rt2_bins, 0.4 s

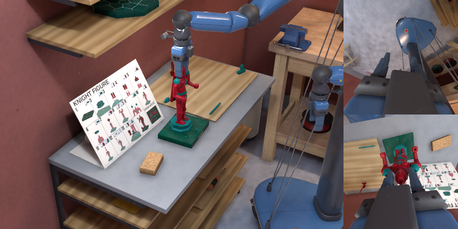R 666 52 1162, -1 1 -100, 53 85 0, 42. L 134 217 996, -7 0 -100, 0 -100 0, 58. Base. Camera 847 1809 2170, -7 -82 -57, -100 8 1

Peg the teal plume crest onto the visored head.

0 114 135 132 128 128 127 140 128 128 128 128 128 128 97 128 128 128
